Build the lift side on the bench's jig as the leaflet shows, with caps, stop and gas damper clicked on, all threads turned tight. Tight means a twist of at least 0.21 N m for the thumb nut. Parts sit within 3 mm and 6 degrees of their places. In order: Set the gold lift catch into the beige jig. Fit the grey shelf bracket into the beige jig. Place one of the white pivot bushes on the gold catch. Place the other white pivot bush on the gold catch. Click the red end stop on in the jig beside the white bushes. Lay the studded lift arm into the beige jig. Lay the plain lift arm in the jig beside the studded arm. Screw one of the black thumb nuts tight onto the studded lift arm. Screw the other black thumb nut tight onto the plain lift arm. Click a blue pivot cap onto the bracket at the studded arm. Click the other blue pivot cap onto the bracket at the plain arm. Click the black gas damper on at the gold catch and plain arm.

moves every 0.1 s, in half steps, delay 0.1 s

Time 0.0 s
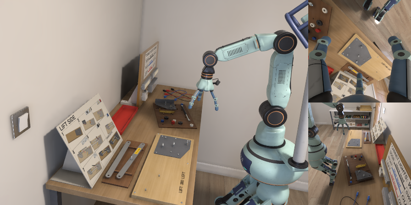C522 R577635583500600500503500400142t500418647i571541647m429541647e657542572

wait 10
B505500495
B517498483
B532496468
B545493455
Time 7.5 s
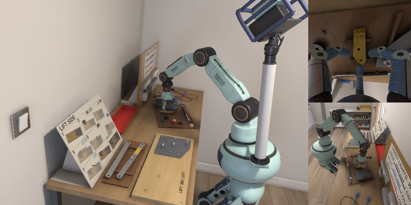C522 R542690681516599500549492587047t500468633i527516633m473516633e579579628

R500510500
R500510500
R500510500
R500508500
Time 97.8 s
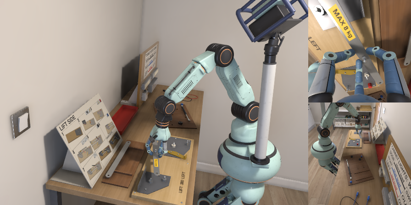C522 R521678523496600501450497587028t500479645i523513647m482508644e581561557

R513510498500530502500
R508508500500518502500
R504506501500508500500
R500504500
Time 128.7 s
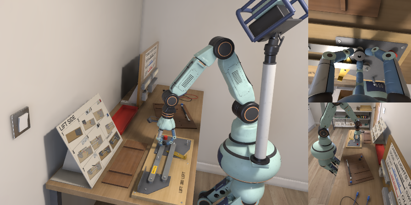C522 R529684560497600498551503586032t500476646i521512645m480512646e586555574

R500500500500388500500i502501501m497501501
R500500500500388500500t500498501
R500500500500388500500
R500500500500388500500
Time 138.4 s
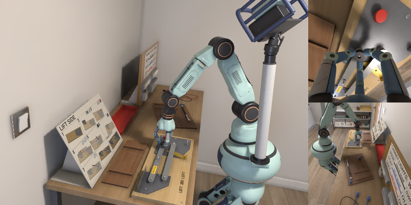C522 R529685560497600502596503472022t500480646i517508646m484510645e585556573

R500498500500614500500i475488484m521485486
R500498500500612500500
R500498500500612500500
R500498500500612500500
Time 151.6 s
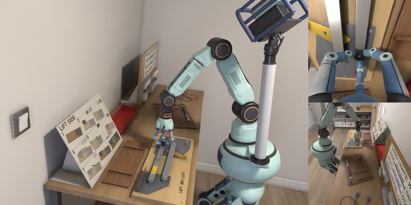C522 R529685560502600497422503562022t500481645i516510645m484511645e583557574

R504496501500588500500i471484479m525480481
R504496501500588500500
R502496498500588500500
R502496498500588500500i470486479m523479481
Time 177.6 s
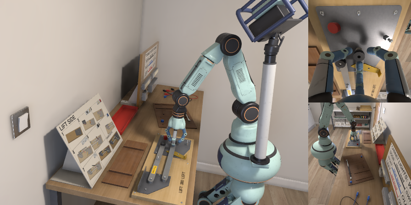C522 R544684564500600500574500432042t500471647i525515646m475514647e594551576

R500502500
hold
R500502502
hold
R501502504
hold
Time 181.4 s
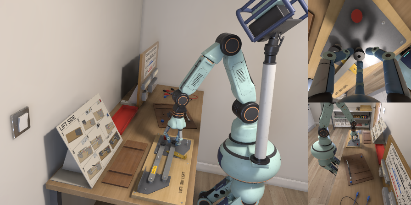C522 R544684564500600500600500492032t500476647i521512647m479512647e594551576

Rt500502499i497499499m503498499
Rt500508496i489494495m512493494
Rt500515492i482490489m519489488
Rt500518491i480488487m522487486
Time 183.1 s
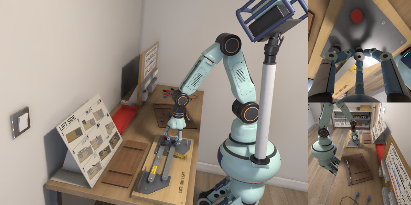C522 R544684565500600500600500492023t500479646i516509645m483509646e594551576

R502496500500588500500
R502496500500608500500
R500498502500610500500
R500498502500612500500t500519490i477490486m523484484
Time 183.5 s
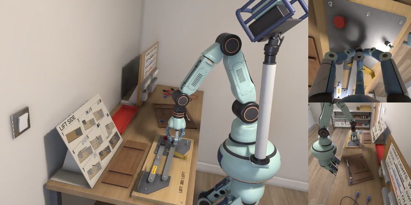C522 R544684564499600500581500441022t500480646i517507645m484511646e594551576

R502496502500612500500
R502496502500612500500
R502498502500612500500
R502498502500612500500t500518491i477490486m523482484
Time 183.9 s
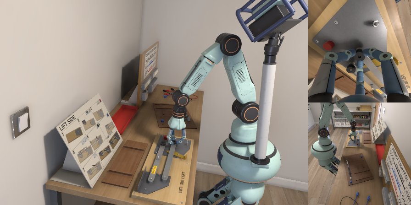C522 R544684564499600500521500402022t500481645i516508645m484511646e594551576

R502496502500612500500
R502496502500612500500
R502498502500610500500
R502498502500610500500t500517491i476490486m523481483
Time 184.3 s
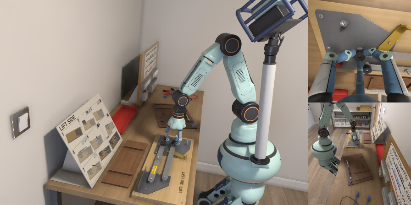C522 R544684564500600500433500426022t500481645i516508645m484511646e594551575

R502496502500612500500
R502498502500614500500
R502498502500612500500
R502496502500612500500
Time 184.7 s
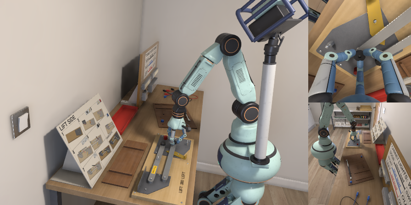C522 R544684564500600500400500500022t500481645i517508645m484511646e593551575

R502498502500614500500
R504498503500612500500i475491485m522480483
R504498503500612500500
R504498503500612500500
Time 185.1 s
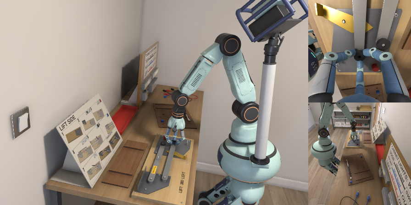C522 R544684564500600500426500567022t500481645i517508645m484511646e593551575

R504498503500612500500
R504498503500612500500
R504498501500614500500
R504498501500614500500
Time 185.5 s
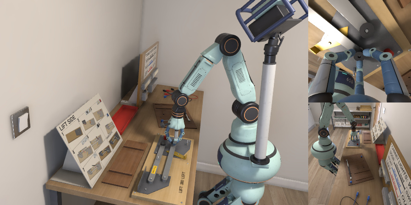C522 R544684565500600500499500600022t500480645i516509645m483510646e593551576

R504498501500612500500
R504498501500610500500i476492486
R504498501500604500500t500514493i482493490m518486488
R502496500500562500500t500505498i494498497m506495497
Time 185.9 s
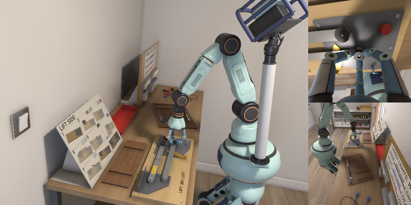C522 R544684565500600499581500559022t500480645i516508645m483509646e593551576

R502496498500510500500t500499500i501501500m499501500
R502498498500452500500t500497500i503502500m498502500
R502498500500410498500t500497500i503502500m496502500
R500498500500392500500
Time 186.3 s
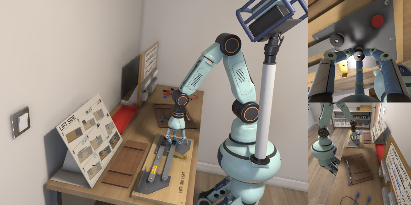C522 R544684565500600499587500549027t500477646i518509646m481510646e594551576

R498500500500388500500i503502500m497502500
R500500500500388500500
R500500500500388500500t500499500i502502500m498501500
R500500500500390500500i502502501
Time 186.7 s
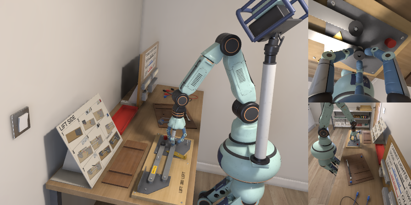C522 R544684565500600500523500597033t500475646i521511645m478512646e594551576

R500500500500388500500t500498500m499501500
R500500500500388500500i502501501
R500500500500388500500
R500500500500388500500
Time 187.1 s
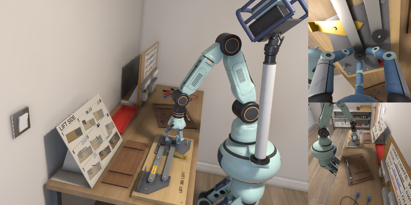C522 R544684565500600500444500583037t500473646i523513646m477513646e594551576

R500500500500390498500
R500500500500390498500
R500500500500388500500
R500500500500388500500
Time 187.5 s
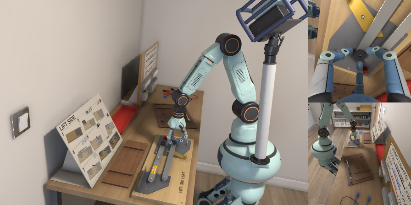C522 R544684565500600500401500514038t500473646i523513646m477514646e594551576

R500500500500388500500
R500500500500388500500
R500500500500388500500
R500500500500388500500
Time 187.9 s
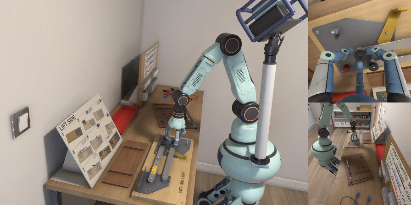C522 R544684565500600500417500444038t500473646i523513646m477514646e594551576

R500500500500388500500
R500500500500388500500
R500500500500390500500
R500500500500390500500
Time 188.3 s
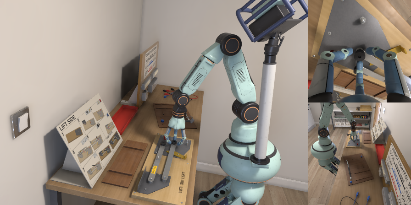C522 R544684565499600500496500400038t500473646i523513646m477514646e594551576

R500500500500390500500
R500500500502388500500
R500500500502388500500t500504500i496498500m503498500
R500500500500390500500t500509500
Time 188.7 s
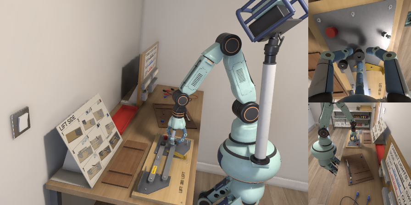C522 R544684565500600500571500430038t500473646i523513646m477514646e594551576

R500500500500396500500t500503500i496498500m503498500
R500500500500434500500t500501500i496498500m504498500
R500500500500476500500t500498500i496498500m504498500
R500500500m504498500
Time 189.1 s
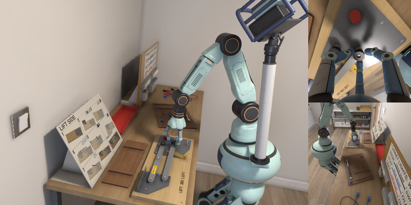C522 R544684565500600500600500491029t500477646i519511647m480512646e594551576

Rt500504499i496497498m504497498
Rt500511496i489493494m511493494
Rt500516493i481489489m519489489
Rt500514494i483491490m517490490
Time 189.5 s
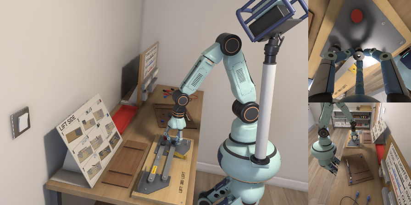C522 R544684565500600500600500493024t500479646i516509646m483510646e594551576

R498500500
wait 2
R500500500500546500500
R500500500500592500500
R500500500500610500500t500515493i482489489m518488489
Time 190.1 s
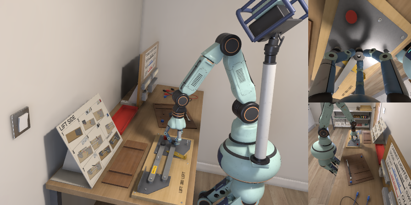C522 R544684565500600500595500470022t500480646i515509645m484511646e594551576

R498500502500612500500t500517492i480487487m521486487
R498500502500612500500t500519491i477486485m523485485
R500500502500612500500t500518491
R500500502500612500500
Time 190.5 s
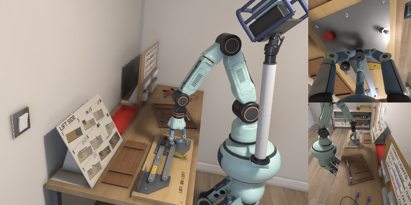C522 R544684564500600500542500409022t500480645i515510645m484511645e593551576

R500500502500614500500
R500500502500612500500
R500500502500612500500
R501500504500612500500
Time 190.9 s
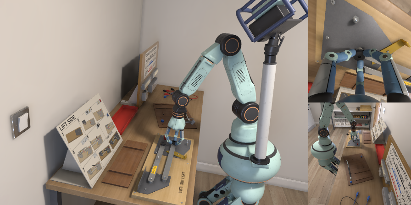C522 R544684564500600500461500408022t500480645i515510645m484511645e593551575

R501500504500612500500
R501500504500612500500
R502500502500612500500
R502500502500612500500
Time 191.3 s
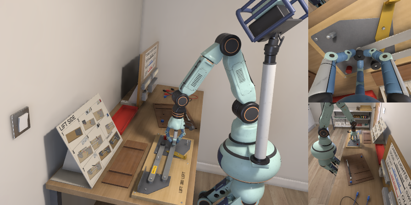C522 R544684564500600500405500468022t500480645i515510646m484511645e593551575

R504500503500612500500i477486484m521483485
R504500503500612500500
R504500503500612500500
R504500503500612500500
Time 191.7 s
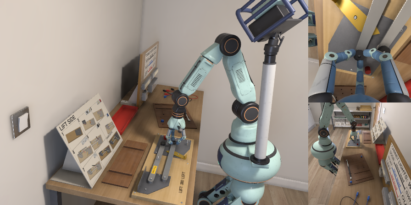C522 R544684564500600500413500549022t500480645i515510645m484511645e593551575

R504500503500612500500
R504500501500612500500
R504500501500614500500
R504500501500612500500
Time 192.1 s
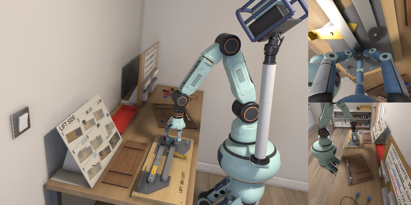C522 R544684565500600500478500598022t500480645i515510645m484511645e593551576

R504500501500612500500
R502500500500612500500
R502500498500610500500
R502500498500612500500
